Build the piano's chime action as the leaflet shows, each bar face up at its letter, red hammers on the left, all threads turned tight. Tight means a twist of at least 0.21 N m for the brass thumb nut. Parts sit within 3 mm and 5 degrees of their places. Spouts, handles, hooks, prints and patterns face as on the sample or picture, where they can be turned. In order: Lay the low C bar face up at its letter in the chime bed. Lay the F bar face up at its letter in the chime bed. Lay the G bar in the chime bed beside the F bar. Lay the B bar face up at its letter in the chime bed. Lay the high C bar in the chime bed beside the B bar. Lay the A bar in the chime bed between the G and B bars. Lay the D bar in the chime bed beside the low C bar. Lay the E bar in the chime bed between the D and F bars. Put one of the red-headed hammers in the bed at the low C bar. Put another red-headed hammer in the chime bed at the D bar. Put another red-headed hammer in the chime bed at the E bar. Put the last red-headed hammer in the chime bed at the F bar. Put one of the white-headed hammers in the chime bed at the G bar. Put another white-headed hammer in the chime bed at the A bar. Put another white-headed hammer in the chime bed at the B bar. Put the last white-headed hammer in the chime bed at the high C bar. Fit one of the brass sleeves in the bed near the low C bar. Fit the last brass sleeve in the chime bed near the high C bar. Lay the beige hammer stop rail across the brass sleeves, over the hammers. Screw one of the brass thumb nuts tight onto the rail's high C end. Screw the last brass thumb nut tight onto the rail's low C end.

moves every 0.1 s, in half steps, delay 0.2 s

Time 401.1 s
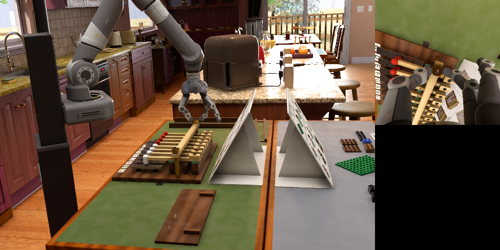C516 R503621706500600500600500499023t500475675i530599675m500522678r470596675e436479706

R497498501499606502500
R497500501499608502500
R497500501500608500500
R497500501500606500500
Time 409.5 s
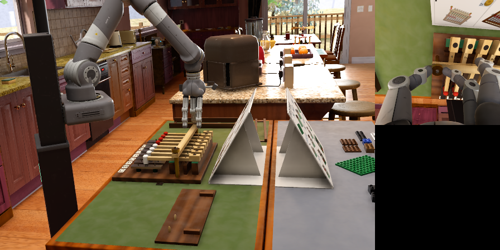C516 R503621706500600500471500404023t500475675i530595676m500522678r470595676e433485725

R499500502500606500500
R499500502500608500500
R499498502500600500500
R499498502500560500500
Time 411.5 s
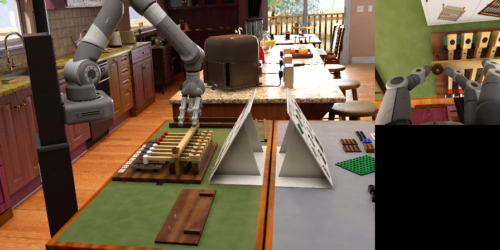C516 R503621706500600500488500401033t500471676i530612667m500527679r470615665e433483722

R500500500502396501500
R498500499502396501500r500506495
R500500500500394500500r500505496
R500500500500394500500i500501499r500505496
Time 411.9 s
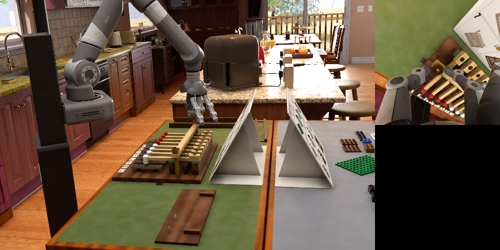C516 R503621706500600500563500422033t500471676i530624658m500527679r470617664e435480713

R500500500500396500500r500505496
R501500498500396500500r500505495
R498500499500396500500
R500498500502396501500r500504496
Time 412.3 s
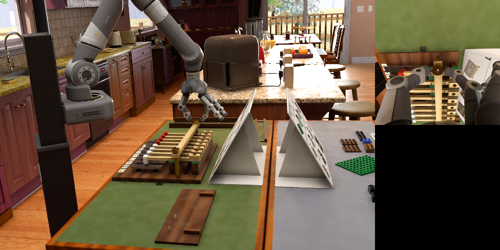C516 R503621706500600500598500482033t500471676i530624657m500527679r470621660e436479707

R500498500500396500500r500503497
R500500500500396500500r500503497
R498500499500394500500
R501500498500394500500r500503497
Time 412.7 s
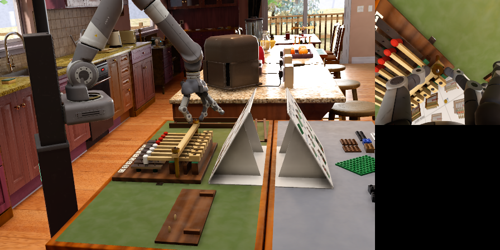C516 R503621706500600500581500559033t500471676i530625657m500527679r470620661e437478700

R500500500500396500500r500503497
R500500500500396500500r500503497
R500500500500396500500r500503497
R500502500500396500500r500503497
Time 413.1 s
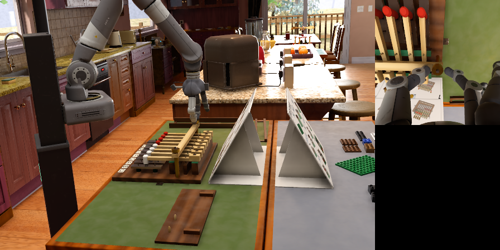C516 R503621706500600500513500599033t500471676i530625657m500527679r470618663e438478694

R500502500500394500500r500504496e506504481
R500502500500394500500
R500502500500402500500r500506495
R501500498500440500500
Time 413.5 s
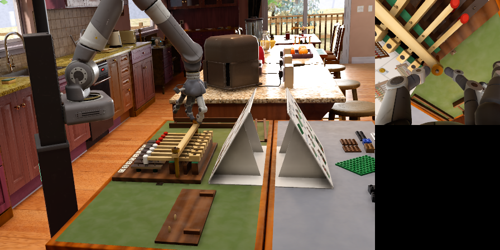C516 R503621706500600500438500578033t500471676i530625657m500527679r470615665e439479688

hold
Rr500505496
Rr500505496
Rt500504500m500495499r500506494
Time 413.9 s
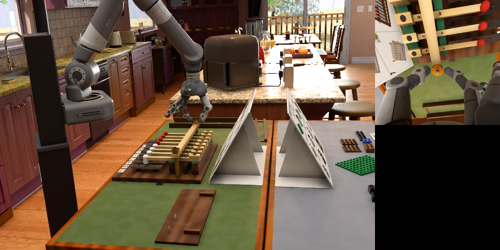C516 R503621706500600500409500541033t500471676i530625657m500527679r470618663e440479685

Rt500505500m500494499
Rt500505500m500494500
R500500500500502500500t500501500m500499500
R500500500500506500500t500504499i500498502m500493498r500504497
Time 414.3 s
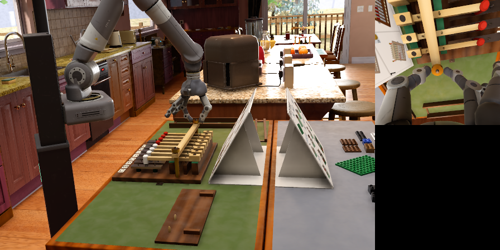C516 R503621706500600500409500541027t500473676i530625657m500524678r470620661e440479685

R500500500500514500500t500509497i500494505m500485494r500501500
R500500500500526500500t500513495i500493506m500479492r500496503
R500500500500558500500i500492506m500481492r500491507
R500500500500586500500t500513496i500492506m500480493r500491506
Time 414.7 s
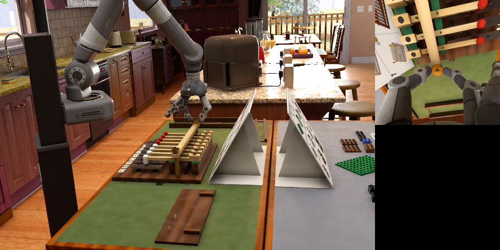C516 R503621706500600500411500546025t500474676i530623659m500522678r470621660e440479685

R500500500500598500500t500513496i500492506r500495503
R500500500500602500500i500492505r500499501
R500500500500602500500i500492505
R498500499499600502500i500492505m500480492r500503498
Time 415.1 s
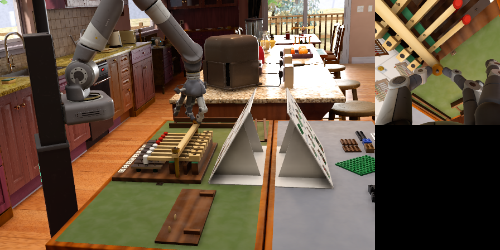C516 R503621706500600500451500587023t500475675i530613666m500522678r470606671e439479689

R498500499500600500500i500492505
R498500499500602500500i500492504
R498500499500602500500i500493503
R500500500500600500500
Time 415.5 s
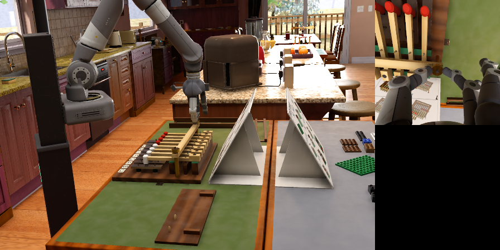C516 R503621706500600500526500597023t500476675i530603672m500522678r470606672e438478695

R498500499500600500500i500496502m500479492
R498500499500594500500
R498500499500558500500
hold
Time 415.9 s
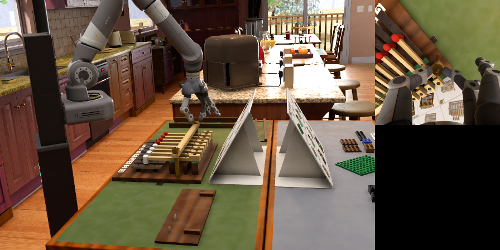C516 R503621706500600500586500551023t500476675i530596675m500522678r470605672e437479701

R498500499500502500500
hold
Rt500509497m500484494r500502499
Rt500503499m500494498r500501500
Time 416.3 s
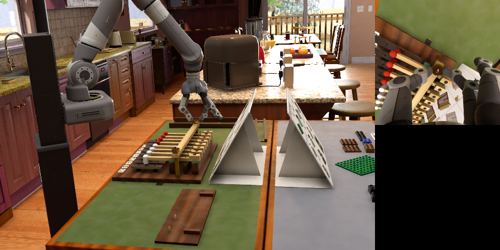C516 R503621706500600500596500527023t500476675i530594677m500522678r470605672e437479703

Rt500499500m500501500
Rt500498500m500502500
Rt500496500m500502500
Rm500502500
Ri500502499r500502499
hold
R500500500500498500500t500499500i500515492m500501500r500509494
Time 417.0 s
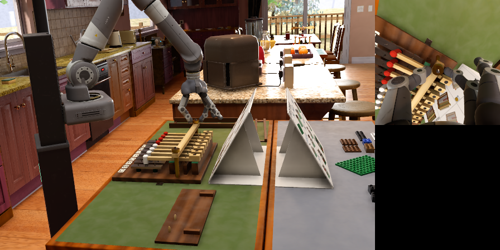C516 R503621706500600500596500527031t500472675i530594677m500526678r470605672e437479703

R499500502500488500500t500499500i500517491r500509494
R499500502500474500500i500516490r500508494
R500500500500442500500i500516489r500506495
R501500498500412500500i500513490r500505496e504500481
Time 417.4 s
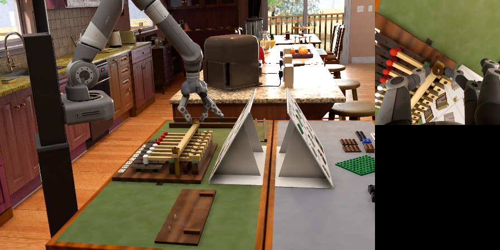C516 R503621706500600500594500534033t500471675i530609669m500527678r470613667e437479703

R501500498500400500500r500506495
R500500500500404500500i500503497
R500502500500430500500i500504496r500505496
R501504498500462500500r500505496
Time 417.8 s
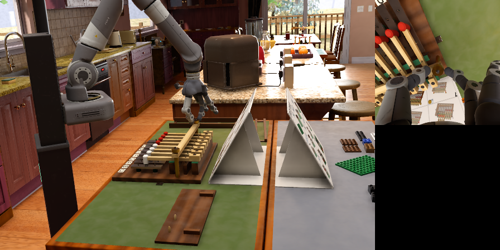C516 R503621706500600500555500584033t500471675i530621660m500527678r470615665e437479699

R500504500500484500500r500505496
Ri500503497r500505496
R500500500r500505496
Rr500505495
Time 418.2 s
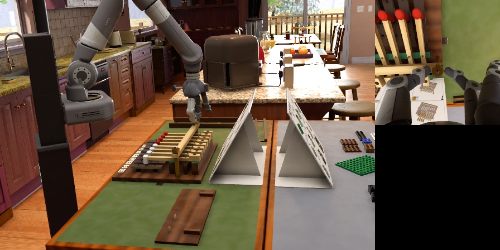C516 R503622706500600500530500595033t500471675i530621660m500527678r470620662e438479696

Rt500503501i500504496m500495500
Rt500511501m500489500
Rt500506499i500503497m500490497r500499501
Rt500515494i500500499m500477490r500495505
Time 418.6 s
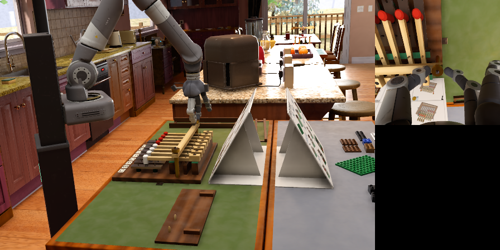C516 R503622706500600500530500595029t500472676i530620661m500525678r470624658e438479696

Rt500523489i500497502m500464481r500493506
Rt500525488i500495504m500462480r500492506
Rt500526489i500496503m500461481r500492506
Rt500525489i500497502r500492506
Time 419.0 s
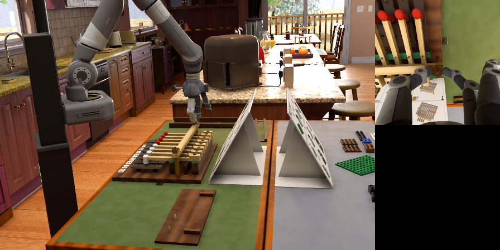C516 R503622706500600500530500595022t500476675i530614666m500522677r470619662e438479696

Ri500498501r500492505
Ri500499500r500492505
Ri500501499r500492505
R500498500500504500500r500492505
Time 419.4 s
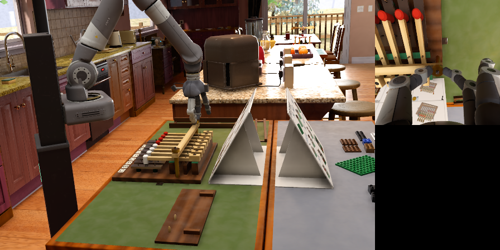C516 R503622706500600500530500595022t500476675i530606672m500522678r470608669e438479696

R500498500500508500500
R500498500500520500500
R500498500500536500500
R500498500500556500500
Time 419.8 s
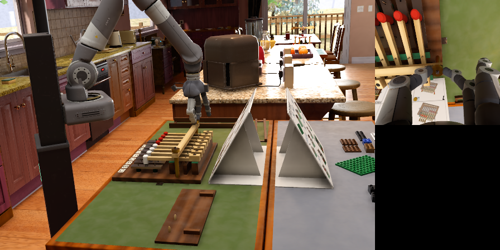C516 R503622706500600500535500594022t500476675i530603673m500522678r470600674e438479696

R500498500499570502500
R500498500499576502500
R500498500500576500500
R498498499500576500500
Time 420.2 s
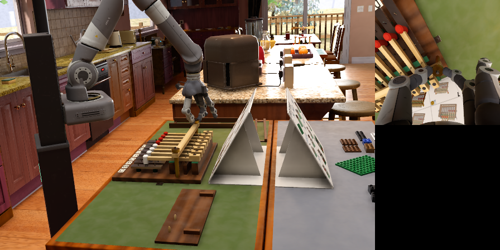C516 R503622706500600500572500569022t500476675i530603673m500522678r470600675e438479699

R498498499500576500500
R498498499500578500500
R498498499500576500500
R498498499499568502500
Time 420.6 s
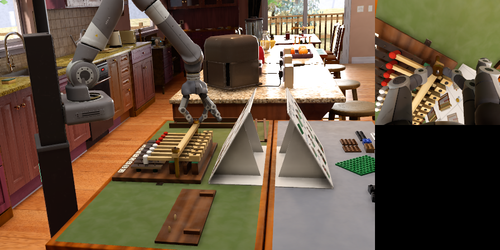C516 R503622706500600500598500518022t500476675i530603673m500522678r470600675e437479703

R498498499499556502500
R498498499500542500500
R498498499500530500500
R498498499500518500500
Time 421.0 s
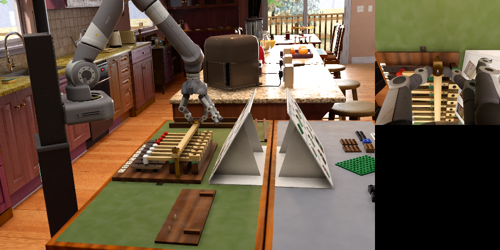C516 R503622706500600500596500471022t500476675i530603673m500522678r470600675e436480708

hold
hold
R500498500499516502500
R500498500499530502500
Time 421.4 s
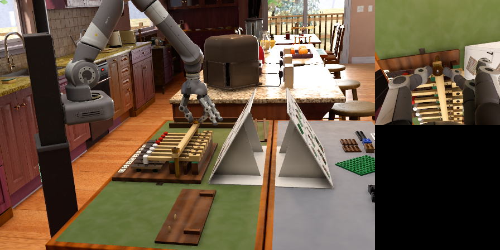C516 R503622706501600500592500462023t500476675i530603673m500522678r470600675e436480709

R498498499500530500500e497502517
R496500495500524500500
R496500495500514500500
hold
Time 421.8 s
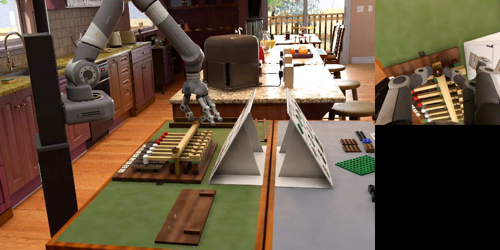C516 R504622707500600500585500447022t500477675i530603673m500522678r470600675e436481711

R495500493
hold
Rt500518493i500504498m500469486r500499500
Rt500506498i500502499m500489496
Rt500499500i500499500m500501500r500501500
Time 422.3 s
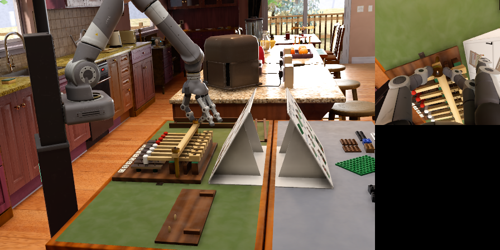C516 R504622707501600500582500443022t500477675i530603673m500522678r470600675e436481712

Rt500498500i500498501m500502500r500501500
R497500496t500497500m500502500
Rt500496500i500497502m500503500
Rt500487500i500511493m500512499r500512493
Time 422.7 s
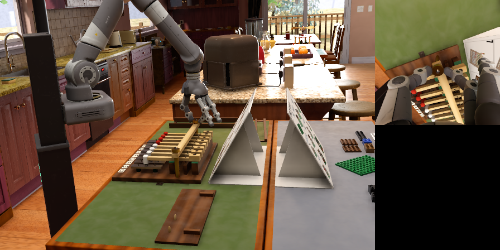C516 R503622706500600500582500443027t500475675i530603674m500525678r470600675e436481712

R499500502t500479500i500516489m500519499r500514491
Ri500513491m500517500r500512492
Rt500489500i500507495m500510500r500513490
Ri500506495r500514489
